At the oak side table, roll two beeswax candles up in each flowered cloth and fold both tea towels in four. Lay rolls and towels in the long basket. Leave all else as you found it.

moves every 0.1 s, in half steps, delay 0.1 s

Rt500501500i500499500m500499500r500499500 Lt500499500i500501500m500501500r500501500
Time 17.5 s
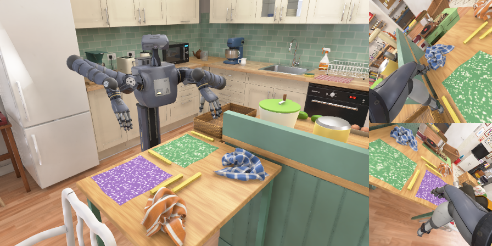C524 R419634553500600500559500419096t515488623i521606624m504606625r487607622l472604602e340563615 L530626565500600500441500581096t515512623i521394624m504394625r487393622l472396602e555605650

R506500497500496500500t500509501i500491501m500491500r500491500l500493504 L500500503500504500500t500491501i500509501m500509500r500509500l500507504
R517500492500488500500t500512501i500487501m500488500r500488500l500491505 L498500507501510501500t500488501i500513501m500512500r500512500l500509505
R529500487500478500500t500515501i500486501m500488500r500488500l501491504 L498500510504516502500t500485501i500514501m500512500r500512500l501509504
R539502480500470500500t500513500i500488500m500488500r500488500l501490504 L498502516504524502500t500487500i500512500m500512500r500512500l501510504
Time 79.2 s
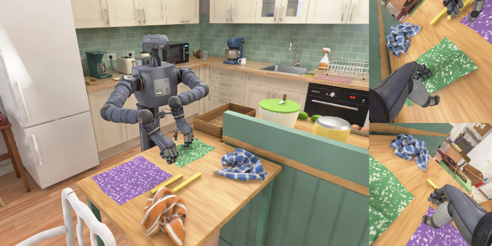C524 R479657503503600505584500446042t515519624i521575626m504575625r487576622l472578609e396621563 L492663554482597518431474568060t515490624i521415626m504416625r487416622l472414609e526612632

L488496511
L490498510
L490498510
L490500512m499500501
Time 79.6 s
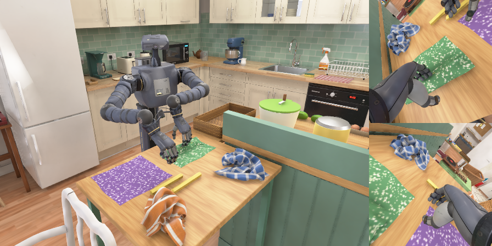C524 R479657503503600504584500446042t515519624i521575626m504575625r487576622l472578609e396621563 L489662557482597518431475568060t515490624i521415626m504416625r487416622l472414609e527612632

L490502512
L490502510
L490500510
L491496508
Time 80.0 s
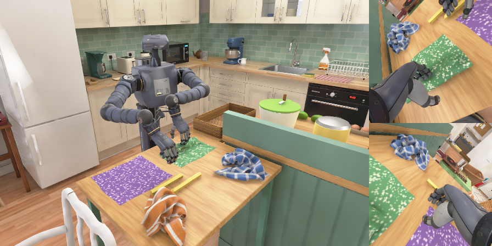C524 R479657503503600504584500446042t515519624i521575626m504575625r487576622l472578609e396621563 L487663559482597518431475568060t515490624i521416626m503416626r487416622l472414609e527612633

L496490504
L499486501e501482499
L499486501e500478497
L501490501m501500499e503488500
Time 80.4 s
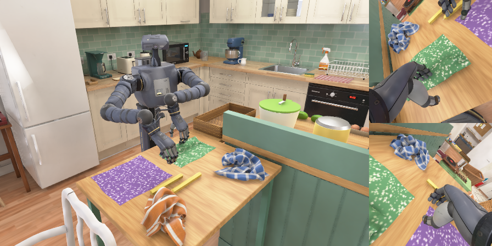C524 R479657503503600504584500446042t515519624i521575626m504575625r487576622l472578609e396621563 L486660560482597518431474568060t515490624i521415626m503416626r487416622l472414609e528609632

Le503496500
hold
L500498500
hold
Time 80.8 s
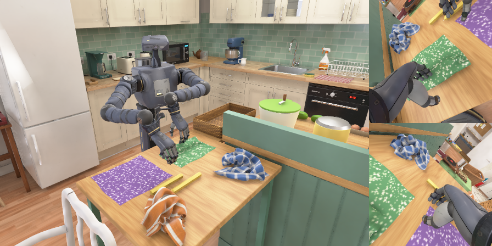C524 R479657503503600505584500446042t515519624i521575626m504575625r487576622l472578609e396622562 L486660560482597518431474568060t515490624i521415626m504416625r487416622l472414609e528609632

hold
Rt501504500i500498500m500499500r500497500l501497500 L510500502499502499500t500491500i500508500m500508500r500508500l500506500
R501500501t501512498i500494499m500497499 L523500503494502497500t500489500i500511500m500511500r500511500
R508500509t500504500i500497500m500499500 L537498507493504496500t500497500i500501500m499500500r500505500l500505500
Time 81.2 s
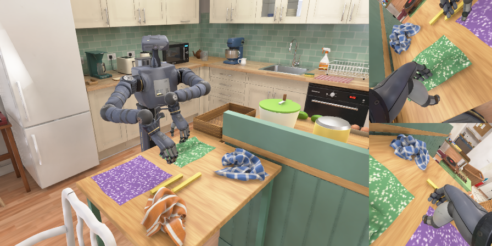C524 R479657503503600505584500446036t515523624i521573625m504574625r487574622l473575609e396622563 L488660560483597517431476569047t515484624i521422626m504422625r487423622l472419609e530609633

R516500517t501510498i500494499m500496500 L545498507493506496500t501489499i500504499m500502500r500504500l500506500
R525502529t500495501i500501501m500499501 L547498506490508495500t500501500i500502499
R531504536i500502500m500499500 L548498504490508495500t501491499i500509499m500505500
R534508539t499493501 L548498501492506494500t500501500i500502500m500502500
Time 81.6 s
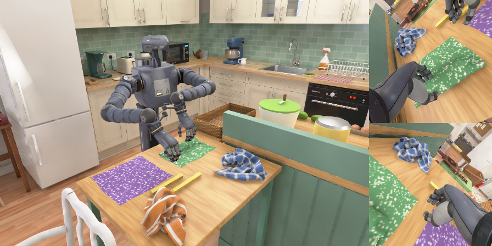C524 R484658508503600504584500446032t515524624i521571626m504572625r487573621l473575609e397623563 L499659561487599511435484574039t515479624i521426625m504424625r487426622l472424609e539609638

R534508539i500501500 L548498499492506494500t500494499i500502500m500501500
R534510536499502499500 L548500496490508495500t501485497i500506499m500504499
R533512535 L548500493490508495500t500499500i500501500m500501500
R531520536 L548502490493506496500t499507502i500498501m500501501e525496521
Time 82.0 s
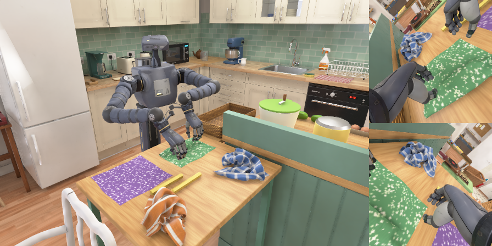C524 R491660515503600504584499446036t515521624i521572626m504572625r487573621l473575609e399624563 L509659560491599505438491578025t516469622i521431624m504427624r487426622l472424609e545609642

R527526532 L546506487493506496500t499511502e519494515
R518532522 L544510486493508496500
R508536509 L543512484492508497500i500499500
R504528502 L542514483492506497500
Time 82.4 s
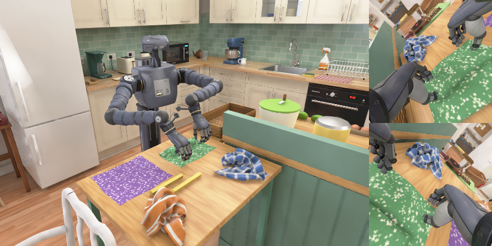C524 R496667521503600504584499446036t515521624i521572626m504572625r487573621l473575609e401628564 L520661556495600499443498582037t515479624i521428626m504427626r487426622l472424609e551610646

R501522501 L540522484494506497500
L529528487
R499504501 L516532491
L504528493
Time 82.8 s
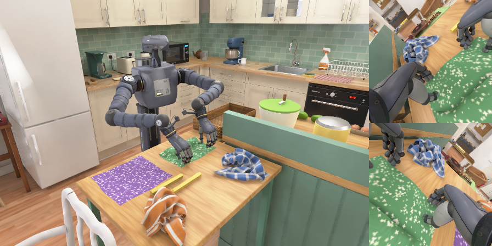C524 R496670521503600504584499446036t515521624i521572626m504572625r487573621l473575609e401630564 L526667553496600497445500584037t515479624i521427625m504427626r487426622l472424609e552613647

L500520497
L500510500
hold
L501500501
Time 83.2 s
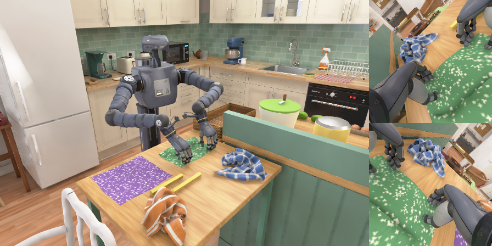C524 R496670521503600504584499446036t515521624i521572626m504572625r487573621l473575609e401630564 L527670552496600497445500583037t515479624i521427625m504427626r487426622l472424609e551615647

hold
hold
R500502500 L500502500
R500504500 L500506500
R501506501 L497508500
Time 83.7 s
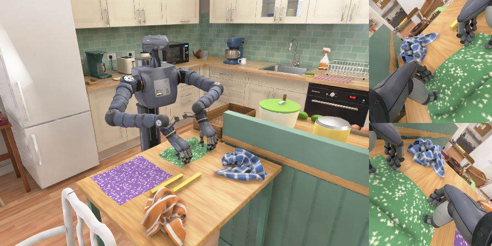C524 R496670521503600504584499446036t515521624i521572626m504572625r487573621l473575609e401630564 L527670552496600497445501583037t515479624i521427625m504427626r487426622l472424609e551615647

R501508501 L499512501500500500500
R500508500 L499512501m500499500
R501512499
R501512499
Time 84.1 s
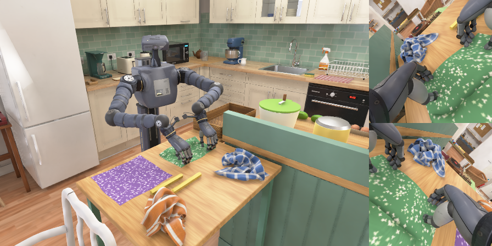C524 R496671522504600503584499446036t514521624i521572626m504572625r487573621l473575609e401630564 L527670552496600496445501583036t515478624i521427625m504427625r487426622l472424609e551616647

Rt501500500m500501501
hold
Lt500502501
hold
Rm500502501
hold
Rt502501501 Lt501503500
hold
Lt501504500
Rt501505500i500495500m500497501r500496500l500497500 Lt501498501i500504500m500504501r500505500l500505500
R500510500t501506500i500494500m500495500r500495500l500496500 L499512501t500497500i500505500r500506500l500506500
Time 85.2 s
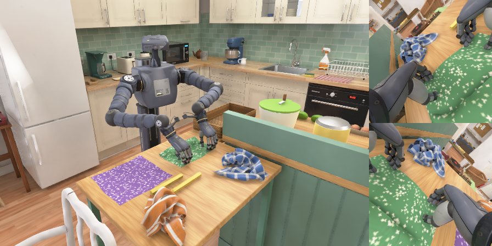C524 R496671522503600503584499446034t515522625i521571626m504572626r487572622l473574609e401630564 L527670552496600496445501583036t515478624i521428625m504428625r487428622l472426609e551616647

R497510500t500507500i500494500m500495500r500495500 L497514503t500496500i500505500m500505500r500506500l500506500
R496512501t500506500i500494500m500494500r500495500l500496500 L497514503t500495500i500505500m500505500r500506500l500505500
R496510501t500506500i500494500m500495500r500495500l500495500 L497512503i500505500m500505500r500506500l500505500
R496512501t500506500i500494500m500495500r500495500l500495500 L497512503t501496500i500505500m500505500r500506499l500505500
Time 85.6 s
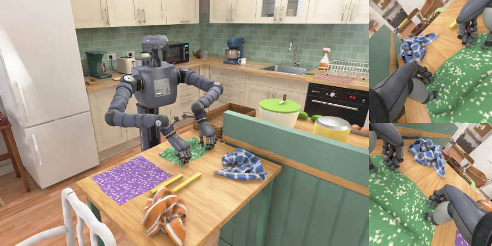C524 R495670522503600504584499446020t515528625i521563626m504564625r487565622l473569610e400630564 L526670553496600496445501583025t514474624i521435626m504434625r487436622l472433609e551616647

R497512500t500507500i500494500m500495500r500495500l500495500 Lt501495500i500506500m500505500r500506499l500505500
R497510500500500500500t500507499i500494500m500495500r500495500l500494500 L500512503t501495500i500506500m500505500r500506500l500505500
R497510500t500508499i500493500m500495500r500495500l500494500 L498512504t501495500i500506500m500505500l500505500
R497510500t500507500i500493500m500495500r500495500l500494500 L497514503t501495500i500506500m500505500r500505500l501505500
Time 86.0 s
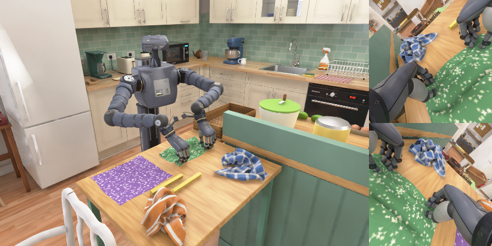C524 R495670523504600504584499446009t515534625i521557626m504559625r487560622l472562610e400630565 L525670554496600496445501584016t514470625i521441626m504439625r487442622l472439609e552616648

R494510500t500505500i500493499m500495500r500495500l500494500 L497512503t501495500i500506500m500505500r500506500l501505500
R494510500t500506500i500493498m500495500r500495500l500494500 L498512504t501494500i500506500m500504500r500506500l500505500
R496510501t500508499m500494499r500495500l500494500 L500512503t501494500i500507499m500504500r501506500l500505500
R496512501m500495499r500495500l500494500 L498512504t501494500i500507498m500504500r501505500l500505500
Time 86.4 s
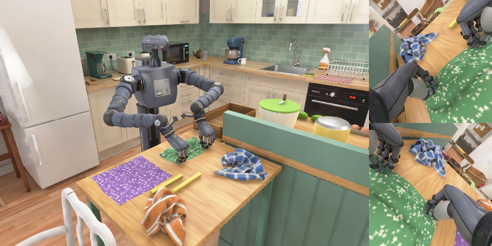C524 R494670524504600503584498446000t514540625i521552626m504553626r487553622l472554610e398630565 L524670554496600496445501583003t514465625i521448626m504445625r487450622l472446609e552616648

R494512500t501502499i500497499m500494500r500494500l500495499 Lt501493499m500505500l500505500
Rt501504499m500499500 Lt501493500m500505500
R496514498t502515495i499491497m500497498 L500512500t501493500m500503500
Rt503526489i498486494m500495496 Li500499500m500501500
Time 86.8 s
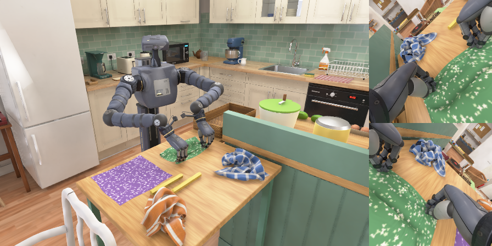C524 R494670524504600503584498446000t515540625i522552626m504552626r487547622l472549609e398630565 L524670555496600496445501583000t514462626i521451625m504448626r488453622l472451609e552616648

R497512497t504532485i497482492m501492496 Lt502485495i499506498m500504498
Lt503475489i498512495m500508496
R500510497 Lt504469484i498517492m501510495
Lt504470485
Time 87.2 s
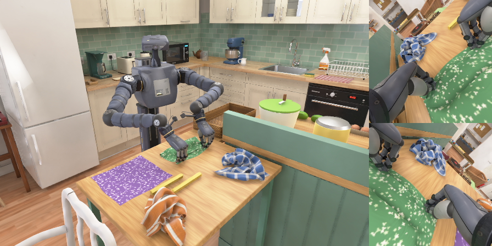C524 R493671524504600503584498446000t516543625i525551626m505551625r487547622l472549609e397630565 L524670555496600496445501583000t514459625i520452625m504448625r488453622l472451609e552616648

Lm501509496
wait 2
R500506500 L501508501
R499502501 L500504503
R497496500501498499500 L498498504500500500500
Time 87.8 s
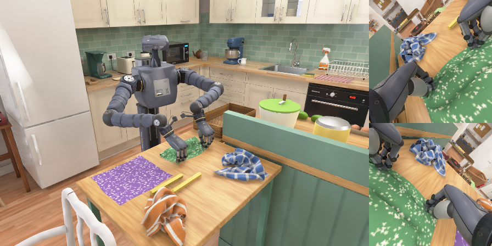C524 R493671524504600503584499446000t516543625i525551626m505551625r487547622l472549609e397630565 L524670555496600496445501583000t514458625i520451625m504448625r488453622l472451609e552616648

R494488503 L497492506499500499500
R494484505499500499500 L494486505
R494484505497500497500 L494484505497500500500
R494484505499500496500 L493486507496500498500t505472486
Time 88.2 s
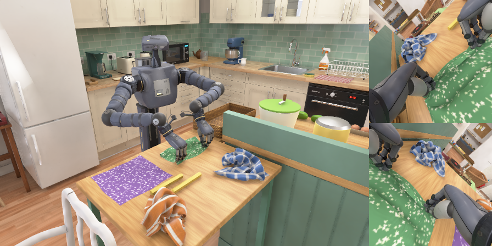C524 R493668525505600503584497446000t516543624i525551626m505551625r487547622l472549609e395630565 L523668556497600495445502583000t514457624i520451625m504448626r488453622l472451609e553615649

R493486507 L493486507497500497500
R491486508499500496500 L493486507497500497500
R491486508497500494500 L491488508494500497500
R491488508496500496500 L493490510494500497500
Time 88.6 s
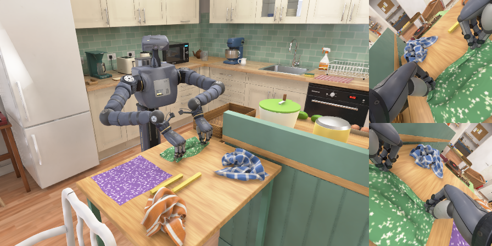C524 R491665526508600502584494447000t516543624i525551626m505551625r487547622l472549609e391629565 L522665557499600492445506583000t514457624i520451625m504447626r488453622l472451609e554614650

R493490507496500496500 L494492508496500498500
R496494507 L494494505497500497500
R496496504500500497500 L493494504
hold
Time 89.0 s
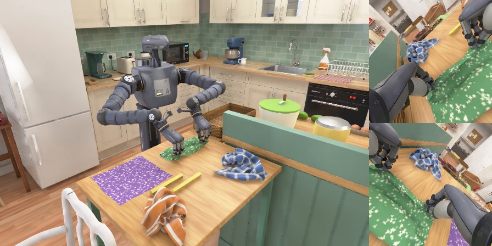C524 R490663528511599500584491447000t516543624i525551626m505551625r487547622l472549609e389629566 L520663559501599489445510583000t514457624i520450625m504447626r488453622l472451609e555613650

R499500501
hold
hold
hold
R497496503499500499500 L500496503497500500500
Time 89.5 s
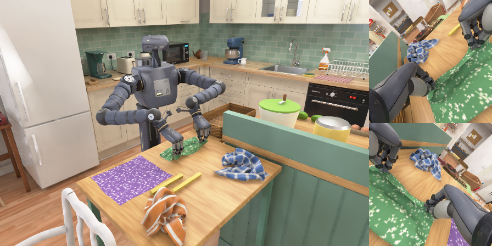C524 R489663528512599500584490447000t516543624i525551626m505551625r487547622l472549609e388629566 L520663559501599489445509583000t514457624i520450625m504447626r488453622l472451609e555613650

R494490505 L497490506496500498500
R491486508497500497500 L493486510496500496500
R488482508496500496500 L490482512494500497500
R486482511495502494500 L490480512494500497500
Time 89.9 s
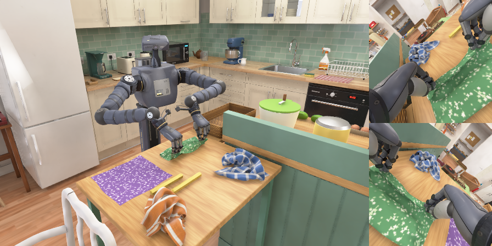C524 R488661529513599498584488447000t516543624i525551626m505551625r487547622l472549609e386628566 L519661560503599486445513583000t514457624i520450625m504447626r488453622l472451609e555613651

R487482512496502493500 L490482512493500496500e506484503
R484486512496500493500 L487486515493500496500e503490503
R483488514496500493500 L484488518493500496500e503496503
R483492516495500491500t503529486 L481492518492500494500
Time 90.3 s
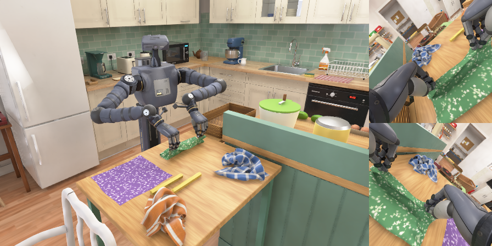C524 R485656532519598494582480447000t516544624i525551626m505551625r487547622l472549609e379627569 L516656564506598480446520582000t514457624i520450625m504447626r488453622l472451609e557610652

R481498518495500491500 L481498518492500494500
R480496516495500491500 L483494516492500494500
R481498518495500491500 L482498519492500494500
R482498519495500491500 L481500518492500494500
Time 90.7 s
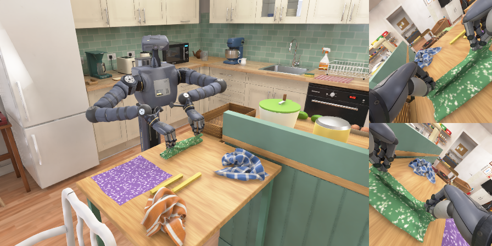C524 R481656535526596489581473448000t516544624i525551626m505551625r487547622l472549609e371627572 L512656567511596473447528580000t514457624i520450625m504447626r488453622l472451609e557611652

R481498518495500491500 L481500518493500496500
R481500518495500491500 L480500519493500496500
R481502518495500491500 L481502518493500493500e495500494
R481506518496500490500 L483506516493500493500e493500493
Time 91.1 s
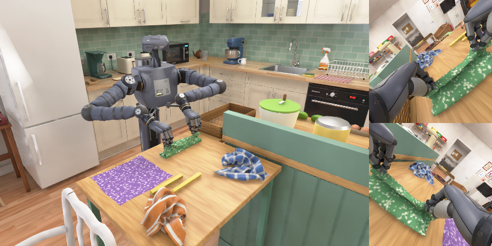C524 R477656539532594485579465449000t516544624i525551626m505551625r487547622l472549609e364625576 L508656571515594468448535578000t513457624i520450625m504447626r488453622l472451609e556612651

R483510516496500490500 L483510516492500494500e495504494
R484512515495500491500 L484514518492500494500
R484514515496500493500 L485514517492500494500
R484516515496500493500 L485514514493500496500
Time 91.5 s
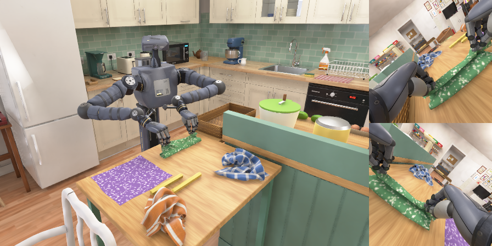C524 R473658543538591481576458451000t516544624i525551626m505551625r487547622l472549609e357624580 L505658575519590462450542576000t513457624i520450625m504447626r488453622l472451609e554614650

R485514514496500493500 L485514514493500496500
R484516512496500496500 L485516514494500497500
R487518512496500496500 L485518514494500497500
R488518511497500494500 L487518512
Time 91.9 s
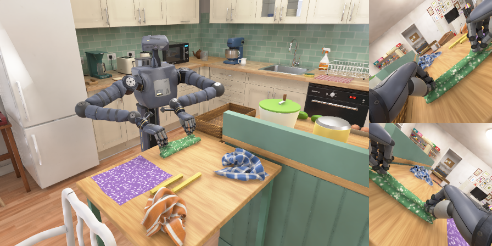C524 R470661545542588479574453452000t516544624i525551626m505551625r487547622l472549609e354624582 L502661577521588458451547574000t513457624i520450625m504447626r488453622l472451609e553616649

R487518512 L488518511497500497500
R490516512499500499500 L490518510497500497500
R493516510499500499500 L491516508
R494514505499500499500 L496512507499500499500
